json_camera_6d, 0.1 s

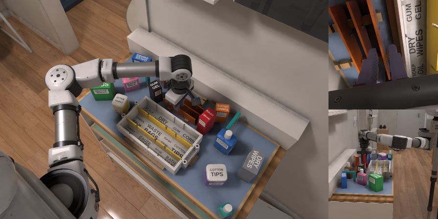R 57 -15 949, 2 51 86, -63 67 -38, 19. Base. Camera 908, -3 -51 -86
{"arm": {"position": [0.057, -0.015, 0.949], "rotation": [0.773, 0.538, -0.336, -0.634, 0.673, -0.382], "gripper": 0.019}, "base": [0.000, 0.000, 0.000]}

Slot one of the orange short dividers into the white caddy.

{"arm": {"position": [0.058, -0.018, 0.953], "rotation": [0.774, 0.535, -0.340, -0.633, 0.678, -0.373], "gripper": 0.019}, "base": [0.000, 0.000, 0.000]}
